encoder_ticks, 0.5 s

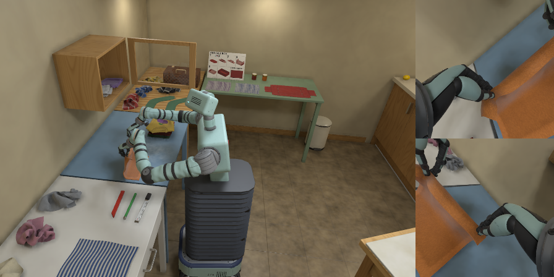R joints 41 59 -17 107 86 -88 55, 551 -272 146, 0 15 -99, 98 19 3, 0, tips 10 37 105, 17 36 103, 4 48 108. L joints 77 14 -50 84 64 -106 102, 562 -89 142, 2 -14 -99, -100 6 -3, 1, tips 14 -30 106, 18 -44 106, 7 -44 106. Torso joints 217. Base. Camera 143 1404 1227, -5 -84 -54, -100 3 5
2519,2724,1859,3270,3024,1045,2677,0,10,37,105,17,36,103,4,48,108,2921,2205,1477,3007,2771,841,3213,1,14,-30,106,18,-44,106,7,-44,106,217,0,0,2048

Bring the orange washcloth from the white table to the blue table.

2535,2678,1843,3187,2987,1084,2608,0,16,65,90,15,22,96,4,30,100,2922,2191,1466,2919,2721,941,3141,0,16,-63,90,16,-25,96,4,-34,100,217,0,0,2048
